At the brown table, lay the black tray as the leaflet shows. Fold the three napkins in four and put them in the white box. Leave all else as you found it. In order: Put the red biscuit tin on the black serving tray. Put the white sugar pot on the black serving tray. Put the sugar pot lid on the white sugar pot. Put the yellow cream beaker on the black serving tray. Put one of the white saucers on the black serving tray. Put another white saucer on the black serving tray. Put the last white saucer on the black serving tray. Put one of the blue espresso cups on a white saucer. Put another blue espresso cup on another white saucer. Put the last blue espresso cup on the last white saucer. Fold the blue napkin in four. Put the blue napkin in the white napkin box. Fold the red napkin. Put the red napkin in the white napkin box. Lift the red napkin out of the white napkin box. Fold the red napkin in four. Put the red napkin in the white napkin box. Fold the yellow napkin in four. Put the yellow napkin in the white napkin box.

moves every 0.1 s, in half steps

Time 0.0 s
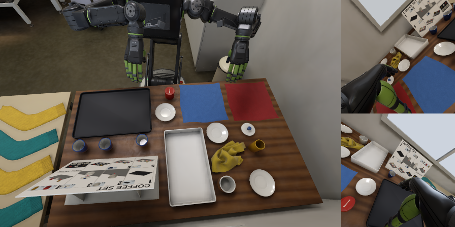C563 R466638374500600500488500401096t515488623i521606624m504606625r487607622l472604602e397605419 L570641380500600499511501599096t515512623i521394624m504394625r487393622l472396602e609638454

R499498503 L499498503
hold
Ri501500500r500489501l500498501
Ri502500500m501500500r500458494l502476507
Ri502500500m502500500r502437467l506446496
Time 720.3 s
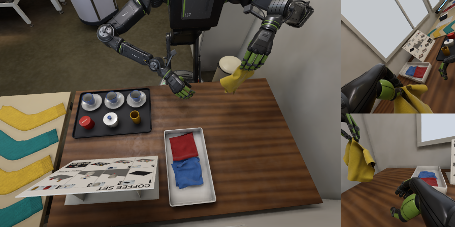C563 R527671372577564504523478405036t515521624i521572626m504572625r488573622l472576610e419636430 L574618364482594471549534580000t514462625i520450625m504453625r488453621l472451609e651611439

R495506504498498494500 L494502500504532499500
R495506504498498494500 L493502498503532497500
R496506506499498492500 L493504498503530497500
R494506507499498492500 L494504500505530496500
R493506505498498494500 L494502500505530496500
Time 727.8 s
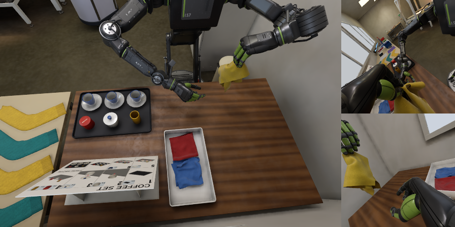C563 R539662363588539526533486407021t515522624i515572626m506543574r490540566l479539559e432619412 L567611366480598501598520497000t514462625i520450625m504453626r488453621l472451609e630606419

R531470475512492491500
R534472476512494491500
R532474479512494491500
R527476481512494493500
R520480486509496494500
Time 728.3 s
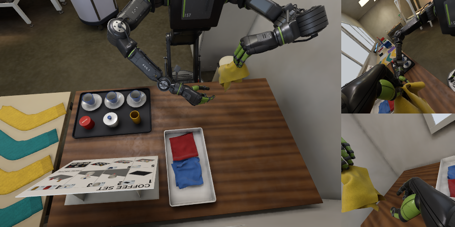C563 R548655356589528536539494408021t515522624i515572626m506543574r490540566l479539559e444611404 L567611366480598501598520497000t514462625i520450625m504453626r488453621l472451609e630606419

R515484490507496495500
R510488494
R507492497501500497500
hold
R501498502500500500500
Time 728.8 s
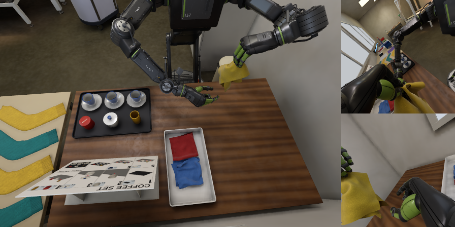C563 R551653354589524538540496409021t515522624i515572626m506543574r490540566l479539559e448610402 L567611366480598501598520497000t514462625i520450625m504453626r488453621l472451609e630606419

hold
hold
R501498502500498500500
R503498503499496498500
R508498503499496496500
R512500504499494496500t500502500i500498500
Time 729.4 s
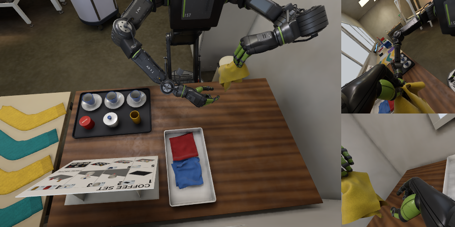C563 R551653354589524540542496409021t515522624i515572626m506543574r490540566l479539559e449610401 L567611366480598501598520497000t514462625i520450625m504453626r488453621l472451609e630606419

R516500502496490495500t500501500i500499500
R519500503495488493500i500498500
R519500505495488493500t500501500i500499500
R519500505495488493500i500498500
R518500508498490494500i500499500
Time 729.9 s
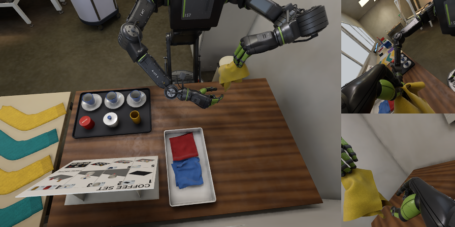C563 R556653355585520549551489415019t515523624i515570626m506543574r490540566l479539559e457613399 L567611366480598501598520497000t514462625i520450625m504453626r488453621l472451609e630606419

R519500510499494496500
R518500512499496496500
R518500512
R516500513499498498500
R516500513
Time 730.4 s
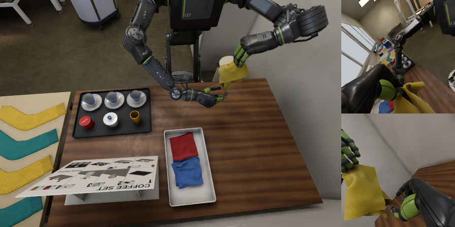C563 R562654357583518552555487417018t515523624i515570626m506543574r490540566l479539559e461616398 L567611366480598501598521497000t514462625i520450625m504453626r488453621l472451609e630606419

R516502513499500498500
R516500513499500498500
R513500512
R510500509
R507500508
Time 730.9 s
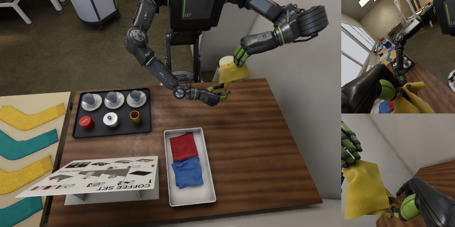C563 R566655360583518552555486417018t515523624i515570626m506543574r490540566l479539559e462617398 L567611366479598501598521497000t514462625i520450625m504453626r488453621l472451609e630606419

R504498505499498498500
hold
R499498503500500500500
hold
hold
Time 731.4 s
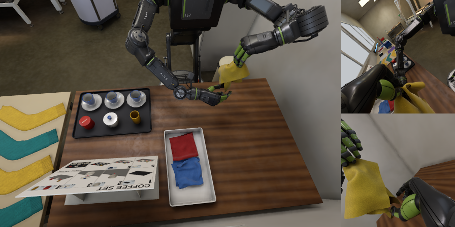C563 R566655360583517553555486418018t515523624i515570626m506543574r490540566l479539559e463618398 L567611366479598501598521497000t514462625i520450625m504453626r488453621l472451609e630606419

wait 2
Rt500505500i500494500
hold
Rt500505500i500494500
Rt500504500i500494500
Rt500504500i500494500
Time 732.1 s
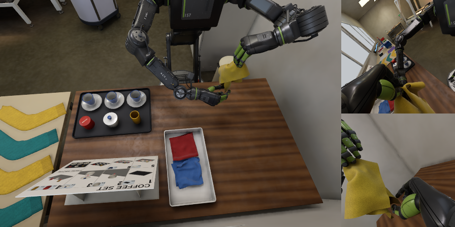C563 R566655360583517553555486418009t515529624i515562626m506543574r490540566l479539559e463618398 L567611366479598501598521497000t514462625i520450625m504453626r488453621l472451609e630606419

Rt500504500i501493500
Rt500504500i501493500
Rt500505500i501493500
Rt500505500i501494499
Rt500505500
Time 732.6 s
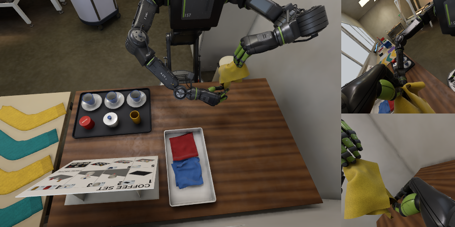C563 R566655360583517553555486418000t515536624i517552626m506543574r490540566l479539559e463618398 L567611366479598501598521497000t514462625i520450625m504453626r488453621l472451609e630606419

Rt500505500i501495499
Rt500507500
Rt500504499i500498499
Rt501510497i501491497m500500499r500500499l500500499
Rt502516494i503484494m500500497r500500497l500500497
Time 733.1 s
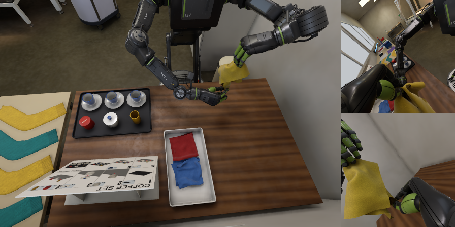C563 R566655360583517553555486418000t515537625i517551626m506543574r490540566l479539559e463618398 L567611366479598501598521497000t514462625i520450625m504453626r488453621l472451609e630606419

Rt502520492i503480491l501500497
Rm500500497r500500497
Rt504517493m500500497r500500497l501501498
Ri500484492m500500497l501501498
Rt508515495m500500497r500500497l500500498
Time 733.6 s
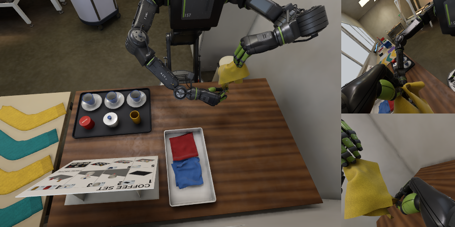C563 R566655360583517553555486418000t508543623i519547624m506544569r490540561l479540555e463618398 L567611366479598501598521497000t514462625i520450625m504453626r488453621l472451609e630606419

Rm500500497l500500498
Rm500500497r500501497l500500498
Rm500500497l500501498
Rm500500497
Rm500501498r499501498l500501499
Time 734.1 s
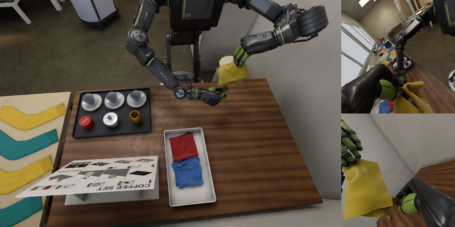C563 R566655360583517553555486418000t507543623i518547624m506544564r491541558l479540552e463618398 L567611366479598501598521497000t514462625i520450625m504453626r488453621l472451609e630606419

Rl500501499
Rm500501499r499501499
Rr500502499
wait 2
R499496503 L501498502
R497494503499500503500 L503498503
R497490503498498505500 L506498504
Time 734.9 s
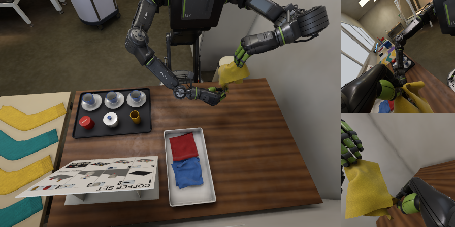C563 R566654360583519553555486418000t507543623i518547624m506545563r490543556l478541551e462617398 L567611366479598501598521497000t514462625i520450625m504453626r488453621l472451609e630606419

R496486506496498506500 L509500505498498501500
R496480506495498509500 L516502507498496501500
R494476507493496514500 L518504508500494500500
R494474507491494514500 L522504506500494500500
R494474507491496514500 L524502508500494500500
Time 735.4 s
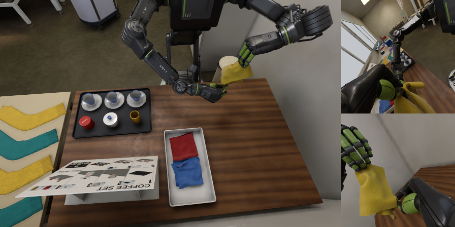C563 R565650362578530554560487421000t507543623i518547624m506545563r490543556l478541551e461608398 L573613367479598500598521501000t514462625i520450625m504453626r488453621l472451609e634608421

R494472507491496516500 L525502509500494500500
R492470507490494517500 L525504509500494500500
R493470509490494517500 L524506508500494500500e519502514
R493470509490494517500 L524504508500494500500e519498514
R494470507489494515500 L524504508500494500500
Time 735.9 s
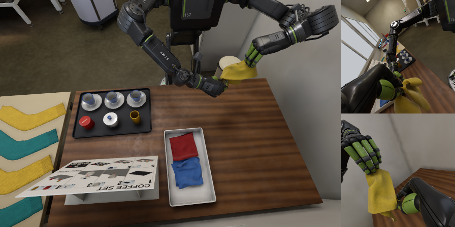C563 R563643363570546554565490425000t507543623i518546624m506545563r490543556l478541551e462593399 L579614369479598499598521506000t514462625i520450625m504453626r488453621l472451609e640609426

R494470507489494515500 L524504508500494500500
R493470509489494515500 L524504508500494500500
R493472509489494515500 L524504508500494500500
R493472509489494515500 L524504508499494498500
R493470509489494515500 L524504508499494498500
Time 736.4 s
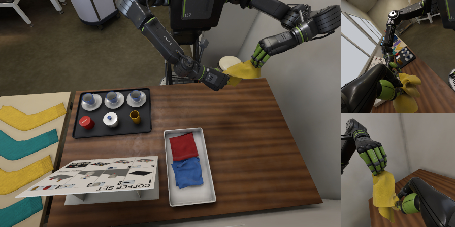C563 R561637364560561552570492429000t507544622i518546624m506545563r490543556l478541551e465579402 L587616370479598497597521512000t514462625i520450625m504453626r488453621l472451609e645611431

R495472509488494513500 L520504507500494500500
R495474509488494513500 L517502506500494500500
R495476509490494513500 L515502505500496500500t503479492i500511496m501504497r500498500l500499501
R495478509489494511500 L510502505500496500500t502486496i501505498m500500499r500497500l500497501
R493482509489494511500 L506502504t501501499i501491501m500489500r500489501l500492500
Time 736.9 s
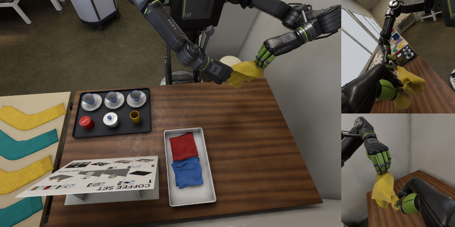C563 R560630366548574547575493434000t507544622i518546624m506545563r490543556l478541551e468569407 L592618371479598496596521517000t514463625i521450625m504451626r488451621l472449610e648612435

R495482509491494510500 L504502505500498500500t501499499i501495500m500494500r500494500l500494500
R495482509491494510500 L503500503500498500500t501506499i500486500m500488500r500489500l501492500
R495484509490494508500e504486509 L503500501t501503500i501487500m500498500r500498500l500496500
R495484510490494508500e499488509 L503500501502498499500t500508500i500489498m500492500r500492500l500493500
R494484511489494511500e502486510 L503502501t500501500i500499499m500499500r500498500l500496500
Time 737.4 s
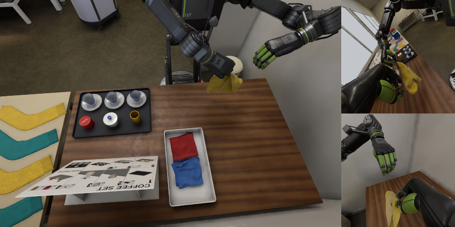C563 R558626368538582543579494439000t506544622i518545624m506545563r490543556l478541551e470563410 L594619371479598497596521519016t515468625i521436625m504439625r488439622l472438609e649612435

R494484513489494511500 L504504500502498499500t500505500i500498500m500494500r500493500l500492500
R495484515488492509500 L506508500504498499500t500502500i500500501m500497500r500497500l500496500
R493482516487492510500 L507508497504498500500t500505500i500496500m500495500r500495500l500495500
R490484519487492511500e499482513 L509510494507498502500t500502500i500499500m500499500r500499500l500499500
R488486520487490511500 L510512492509500501500t500504500i500497500m500497500r500497500l500496500
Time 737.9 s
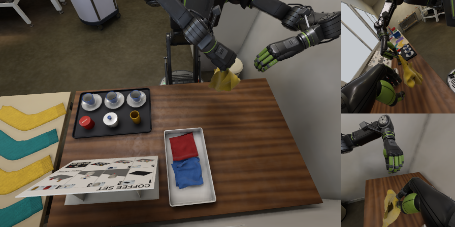C563 R557623371527590535584496446000t506544622i518545624m506545563r490543556l478541551e470557414 L597622370479598501595520522023t515472624i521434626m504434625r488433622l472432609e648613435

R488486520487490510500 L509514490508500499500t500502500i500499500m500498500r500499500l500498500
R489486521485488510500e500482517 L510514492508500499500t500503500i500497500m500496500r500497500l500497500
R489484521485488510500e498482518 L512514491509498501500t500501500i500498500m500498500l500499500
R489484521485490510500 L512514491509498501500t500503500i500497500m500497500r500497500l500497500
R489486521485490510500 L512514491509500501500t500502500m500499500l500498500
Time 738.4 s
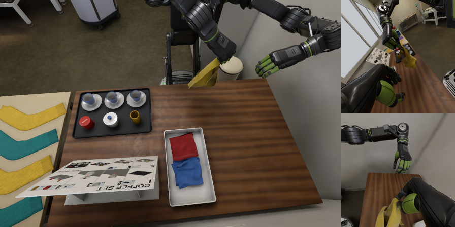C563 R554620376515596524590497456000t506544622i518545624m506545563r490543556l478541551e470551420 L600626367478597510595519524031t515476624i521430626m504430625r487430622l472427609e646613433

R489486521485488510500 L512514491509500501500t500504500i500497500m500497500r500497500l500497500
R487486522484488508500e491488514 L512514491511498500500t500502500i500498500m500499500r500499500l500499500
R487486522484490508500e486490514 L512514491509498501500t500503500i500497500m500497500r500498500l500497500
R487486520484490508500e495486519 L508512493506500500500l500498500
R488484520486490508500 L507510495506500500500r500498500l500498500
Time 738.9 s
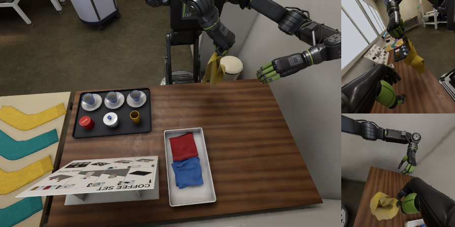C563 R551617380505599511594499465000t506545622i518545624m506545563r490543556l478541551e468546426 L603630365477596517595518526038t514479624i521427626m504427626r487427622l472424610e643614429

R490486519485490506500 L507506495506500500500t501501500m500499500r500498500
R491490516487492505500 L503504497
R493492514491494504500 L502502499502500499500
R494494511494494502500
R494494507496496501500
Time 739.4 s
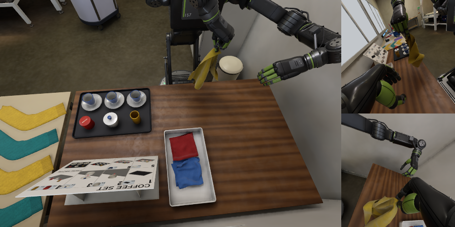C563 R549614384500600501596500472000t506545622i518545623m506545563r490543556l478541551e467543431 L605632364477595521595517527039t515480624i521426626m504426626r487425622l472424610e641613428

R495496504
R497496503498500501500
hold
hold
hold
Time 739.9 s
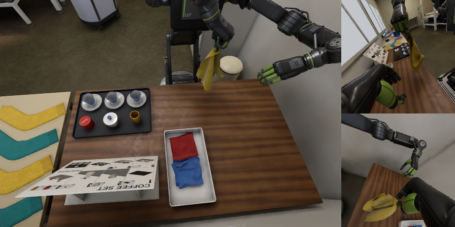C563 R549614384500600500596500472000t506545622i518545623m506545563r490543556l478541551e467542432 L605632364477595521595517527039t515480624i521426626m504426626r487425622l472424610e641613428

hold
L496498501
R496500501 L494496502
hold
hold
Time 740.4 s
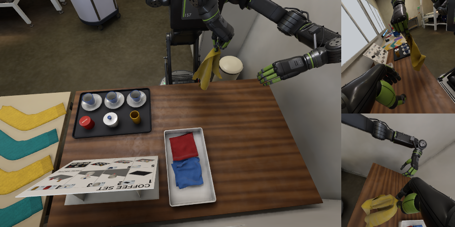C563 R548614384500600500596500472000t506545622i518545623m506545563r490543556l478541551e467542431 L605632364477595521595517527039t515480624i521426626m504426626r487425622l472424610e641613427

R497498503
hold
hold
hold
hold
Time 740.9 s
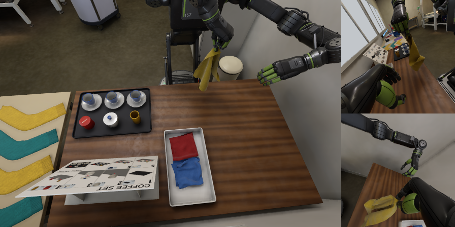C563 R548614384500600500596500472000t506545622i518545623m506545563r490543556l478541551e467542432 L605632364477595521595517527039t515480624i521426626m504426626r487425622l472424610e641613427

hold
hold
hold
hold
hold
